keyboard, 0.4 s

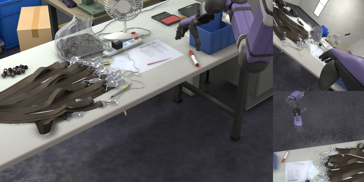R 193 873 1606, 0 100 0, -63 0 78, 93, tips 15 -10 122, 21 103 119, 4 105 123, -13 105 119, -28 101 98. Base. Camera 1139, -1 57 82, 100 1 0

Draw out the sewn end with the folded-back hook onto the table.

B 0 12 0.0
